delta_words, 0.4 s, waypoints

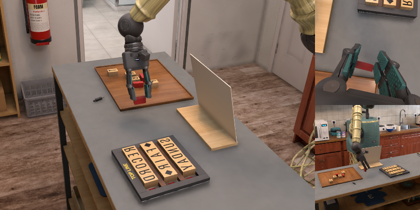R -32 653 1188, 17 91 -39, -96 6 -27, 41. Base. Camera 752, 2 51 86, 100 -4 0

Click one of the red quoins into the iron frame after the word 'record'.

R right 22 up 1 near 151 ccw 4 tipright 1 close 10 B500500500
